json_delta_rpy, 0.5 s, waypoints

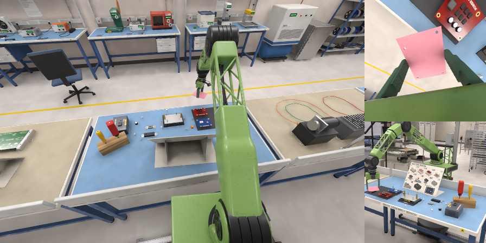R 1022 -47 112, 0 0 -100, -85 53 0, 87. Base. Camera 18 189 852, 67 -5 -74, -8 -100 0

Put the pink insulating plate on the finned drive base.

{"arm": {"position": {"x": 0.6, "y": 0.1, "z": -0.4}, "rotation": {"roll": 0.0, "pitch": -0.1, "yaw": 0.9}, "grip": 0.74}, "base": {"forward": 13.1, "left": -143.8, "turn_left": 13.5}}
